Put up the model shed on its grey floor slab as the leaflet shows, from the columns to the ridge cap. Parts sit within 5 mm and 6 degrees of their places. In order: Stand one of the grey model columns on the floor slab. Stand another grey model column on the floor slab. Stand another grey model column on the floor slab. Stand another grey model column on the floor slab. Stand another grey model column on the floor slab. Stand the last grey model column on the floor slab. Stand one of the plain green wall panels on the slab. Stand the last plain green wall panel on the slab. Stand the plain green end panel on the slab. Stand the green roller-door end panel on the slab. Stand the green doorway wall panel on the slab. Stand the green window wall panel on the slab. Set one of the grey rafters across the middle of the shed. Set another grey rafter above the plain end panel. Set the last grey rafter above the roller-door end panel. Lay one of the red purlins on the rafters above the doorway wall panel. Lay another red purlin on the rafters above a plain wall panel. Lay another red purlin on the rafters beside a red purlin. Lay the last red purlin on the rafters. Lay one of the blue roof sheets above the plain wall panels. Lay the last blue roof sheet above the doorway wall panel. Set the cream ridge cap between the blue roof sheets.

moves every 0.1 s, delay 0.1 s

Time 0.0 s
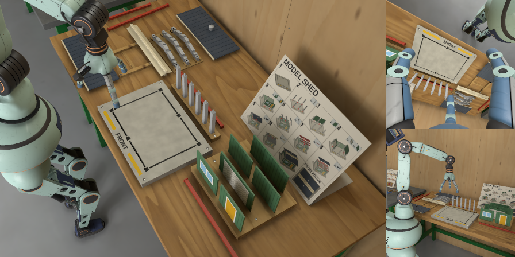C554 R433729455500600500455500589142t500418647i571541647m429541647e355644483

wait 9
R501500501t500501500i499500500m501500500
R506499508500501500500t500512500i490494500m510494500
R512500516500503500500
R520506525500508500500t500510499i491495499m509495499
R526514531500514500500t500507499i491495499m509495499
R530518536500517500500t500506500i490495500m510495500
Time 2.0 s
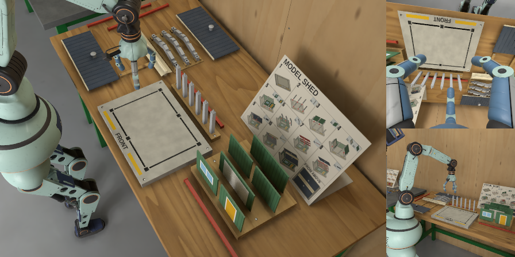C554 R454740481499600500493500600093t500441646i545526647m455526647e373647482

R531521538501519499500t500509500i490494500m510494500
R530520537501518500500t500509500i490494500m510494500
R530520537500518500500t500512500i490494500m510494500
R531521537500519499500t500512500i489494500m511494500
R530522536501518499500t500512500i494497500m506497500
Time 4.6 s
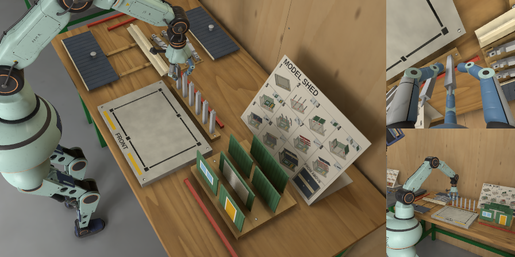C554 R485783519500600501550500587032t500476647i521512646m479512646e413675498

R500508500
hold
hold
Rt500505500i496498500m504498500
hold
Rt500505500i496498500m504498500
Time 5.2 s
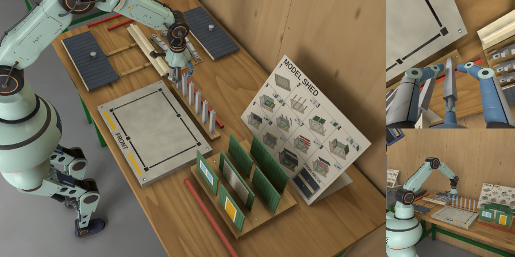C554 R485786519500600501550499587028t500479647i519511647m481511647e415677499

Rt500505500i496498500m504498500
Rt500505500i496498500m504498500
Rt500505500i496498500m504497500
Rt500505500i496497500m504497500
Rt500500499i496497500m500499500
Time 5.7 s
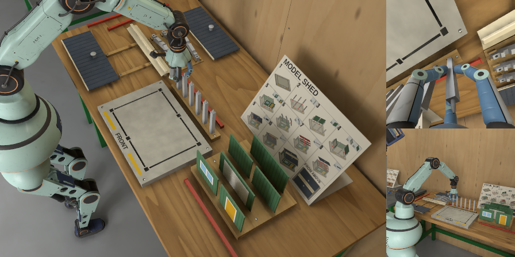C554 R485786519500600501550499587015t500486647i514508647m486509647e415677499

Rt500502499i499499499m502499499
Rt500506497i495497497m507495496
Rt500511495i491495494m512493493
Rt500509496i491495495m511493494
R500498500
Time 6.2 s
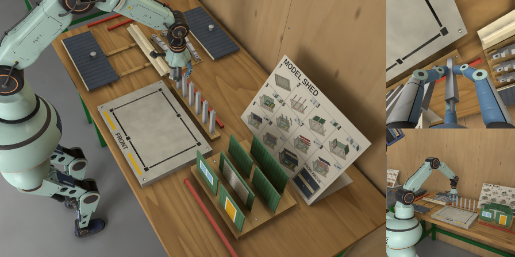C554 R485786519500600501550499587012t500487646i512507646m487508646e415677499

R500492500
R499485500
R494481499
R488481498
R475485496
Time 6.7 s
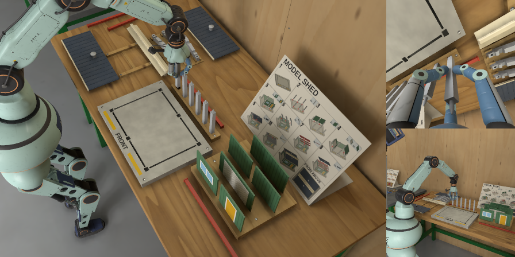C554 R483780519500600501550499587012t500487646i512507646m487508646e412674498

R465490494
R465496494
R470502495t500510496i489495495m512491494
R483508497t500509496i491496495m510492494
R494509499t500508497i491496496m510492495
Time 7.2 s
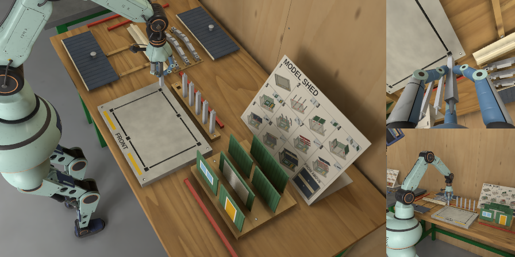C554 R467777516501600501550499587012t500487647i512507646m487508647e401663496

R499507500t500508496
hold
hold
hold
hold
R500501498500501500500
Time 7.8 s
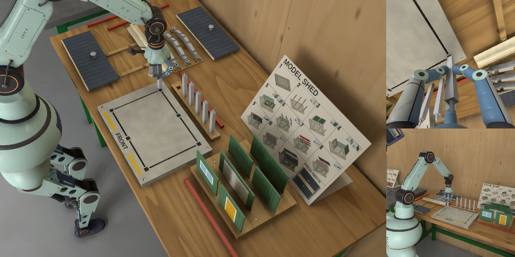C554 R466779516500600501550499586012t500487647i511507646m487508647e401663496

R500503497500502499500
hold
R500502499
R500503500i491496496m510491494
R500505500
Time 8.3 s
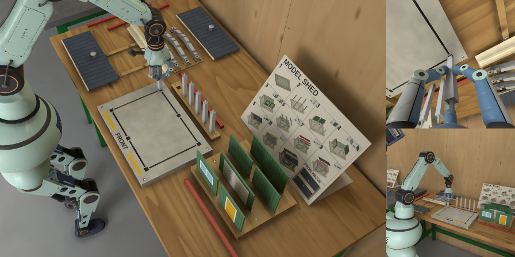C554 R466780515501600501552499586012t500487647i511507646m487508647e401663496

R500506500
R500507500
R500505500
hold
hold
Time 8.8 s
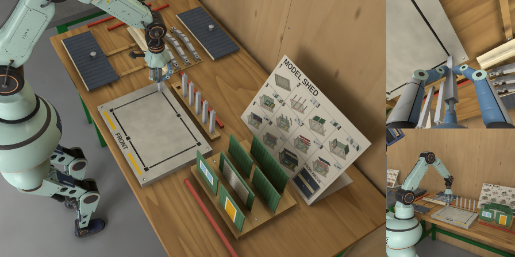C554 R466783515501600501552499586012t500487647i511507646m486508647e403665496

hold
hold
R500505500
R500509500t500506498i494497497m508493496
R500507500t500502499i498499499m503498499
Rt500499500i501501500m499501500
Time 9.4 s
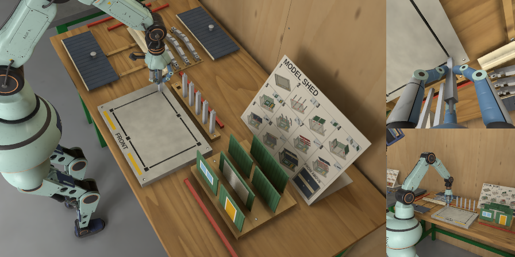C554 R466786515501600501552499586012t500487647i511507646m486508647e404665496

Rt500497500i503502500m497502500
Rt500495500i504503500m496502500
Rt500492499i506503500m494503499
Rt500495499m497501499
Rt500498500m499500500
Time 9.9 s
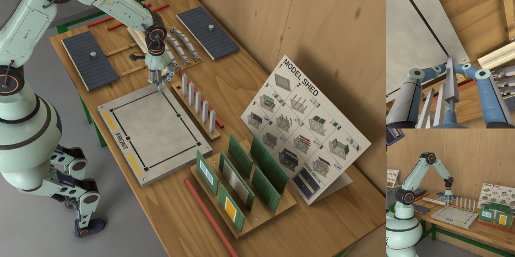C554 R466786515501600501552499586025t500479646i517510646m481511647e404666496

R500498500t500497500i504502500m498501500
R500489500
R500477500
R500466500
R500459500
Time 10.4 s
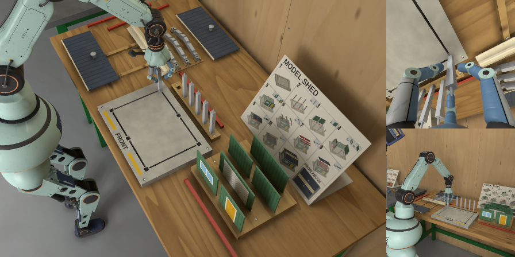C554 R466779515501600501552499586033t500476646i521512646m479512646e402663496

R502461499
R505470498500501501500
R513480496500507501500
R521489494500513500500
R526494493500517500500
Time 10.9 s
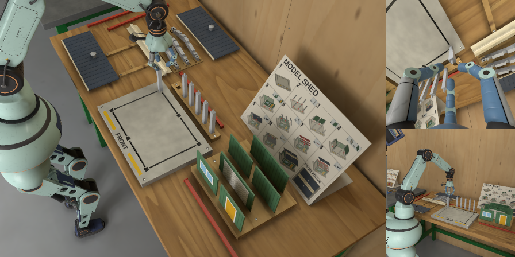C554 R470763514501600501558499582033t500476646i521512646m479512646e396659493

R527496492500519500500
R527497492500519500500
R527499492500518500500
R527502492500516500500
R525505493500513500500
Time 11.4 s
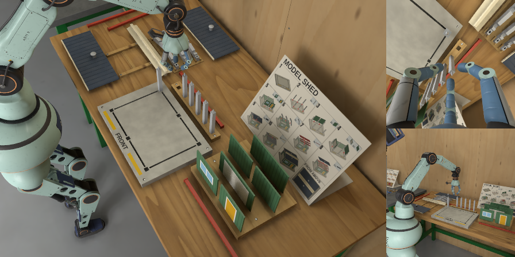C554 R485761510500600501582500558033t500476646i521512646m479512646e405666493

R516508496500507500500
R507509498
R502505499
hold
R500500500
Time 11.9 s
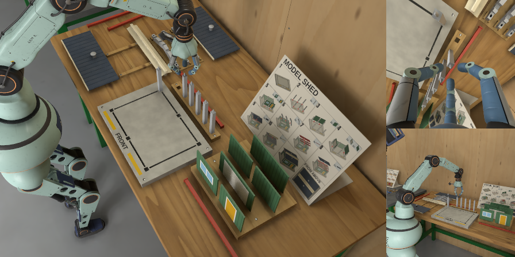C554 R491764508500600501586500550033t500476646i521512646m479512646e412671492

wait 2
R500506500
R500513500
R500524500
R500532501
R500536500
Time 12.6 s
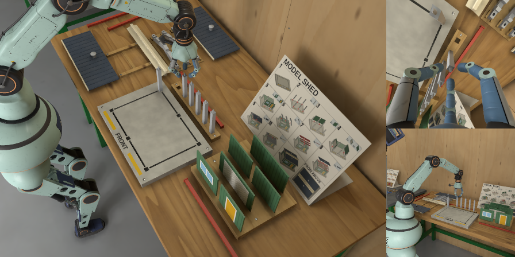C554 R491770508500600501586500550033t500476646i521512646m479512646e413673493

R500534500
R500526500
R500517500
R500508500
hold
